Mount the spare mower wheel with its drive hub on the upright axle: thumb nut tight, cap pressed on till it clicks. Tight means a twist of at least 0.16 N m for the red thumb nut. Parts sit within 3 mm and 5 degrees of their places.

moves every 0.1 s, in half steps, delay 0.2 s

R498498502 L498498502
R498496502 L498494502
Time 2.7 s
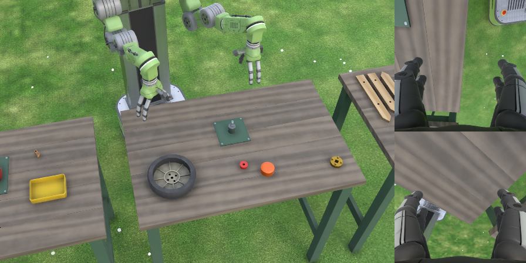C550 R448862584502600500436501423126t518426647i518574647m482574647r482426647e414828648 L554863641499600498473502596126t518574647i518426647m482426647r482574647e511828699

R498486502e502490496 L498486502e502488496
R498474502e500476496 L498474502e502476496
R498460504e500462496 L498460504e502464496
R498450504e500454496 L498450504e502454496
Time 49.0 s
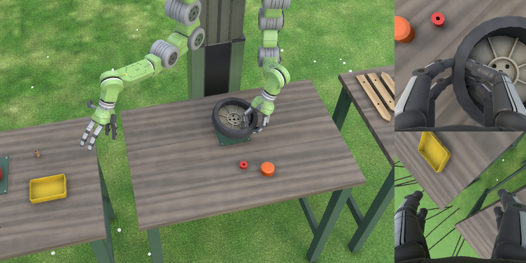C550 R399850527472588462546547575126t518426647i518574647m482574647r482426647e460813612 L553873565464588470418485555014t518513645i518483647m482483647r482513645e576852654

hold
L500502504
L500502504500500500500
hold
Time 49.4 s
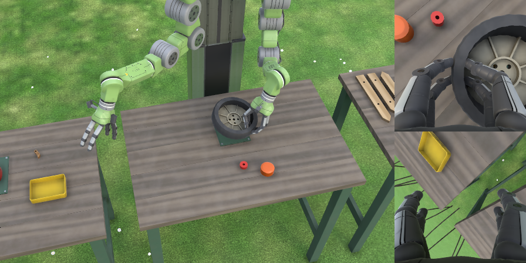C550 R399850527472588462546547575126t518426647i518574647m482574647r482426647e461813612 L553875566463588470418484555014t518513645i518483647m482483647r482513645e576852654

Lt500480490i499533483r499470483
L500494504
L500482504
L500472504i499534482
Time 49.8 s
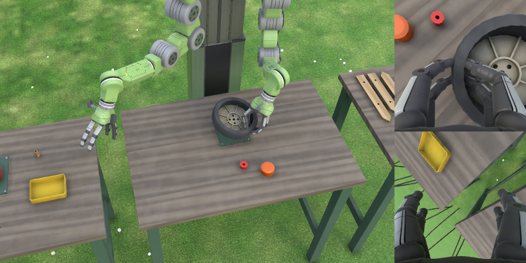C550 R399850527472588462546547575126t518426647i518574647m482574647r482426647e460813612 L553875566463588470418484555014t518513645i518483647m482483647r482513645e576852654

L502466504
L502464502t501478489i499531484
L502464502
L502470502t501475487i499527486m499531484r499467480
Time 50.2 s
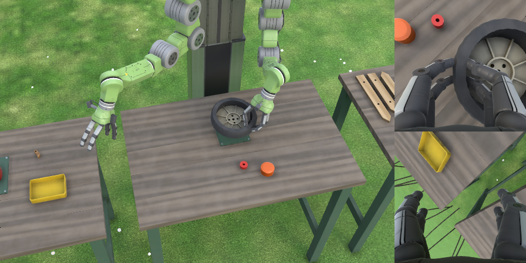C550 R399850527472588462546547575126t518426647i518574647m482574647r482426647e460813612 L553870566464588470418485555014t518516646i518486646m482484646r482515646e576851652

hold
L502492502
hold
hold
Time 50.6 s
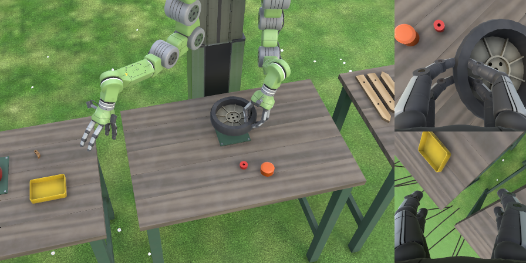C550 R399850527472588462546547575126t518426647i518574647m482574647r482426647e460813612 L553866566464588470418486555014t518516647i518486646m482484646r482515646e576849651

hold
hold
L502498502
hold
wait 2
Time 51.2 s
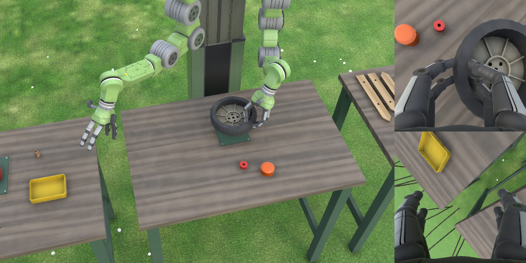C550 R399850527472588462546547575126t518426647i518574647m482574647r482426647e460813612 L553866566464588470418486555014t518516647i518486646m482484646r482515646e576849651

L504504502
L504510502502502504500
L502514504
L502512502
L502512502
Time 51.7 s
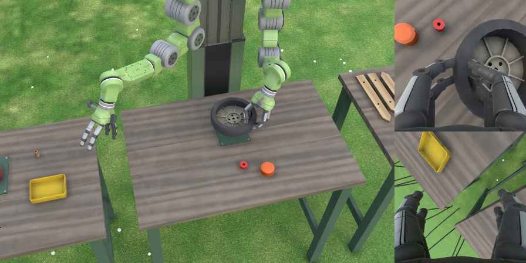C550 R399850527472588462546547575126t518426647i518574647m482574647r482426647e460813612 L553868566463588471418485556014t518516647i518486646m482484646r482515646e576850651

L502512504
hold
L501502506502502502500
L501500506
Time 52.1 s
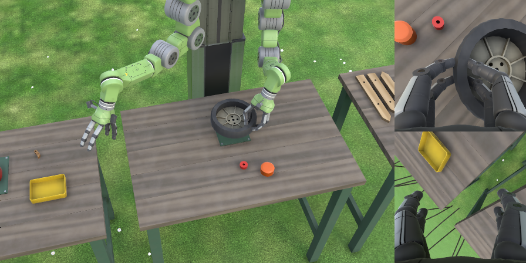C550 R399850527472588462546547575126t518426647i518574647m482574647r482426647e460813612 L553870566463588471418485556014t518516646i518486646m482484646r482515646e576851653

L499500508502500502500
L499498506
L498498504
L498498502
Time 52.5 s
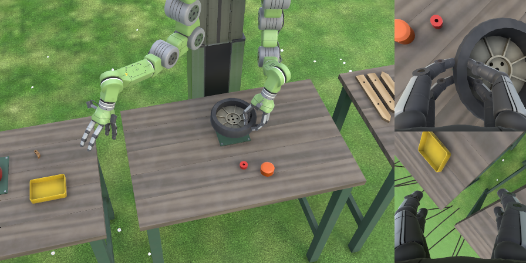C550 R399851527472588462546547575126t518426647i518574647m482574647r482426647e460813612 L553871566463588471419484556014t518515646i518485646m482485646r482515646e576851653

L498496500i499527487
L500496498
L502496498
L504496500
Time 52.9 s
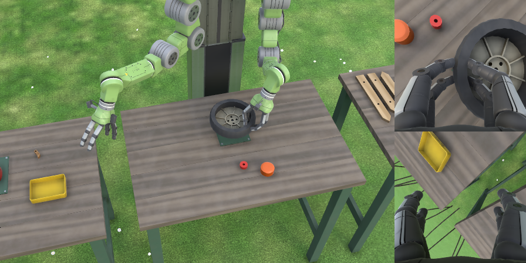C550 R399850527472588462546547575126t518426647i518574647m482574647r482426647e460813612 L552871566463588471419484556014t518516646i518486646m482484646r482515646e576851652

L506494501
L506496501
L506496503
L506496503
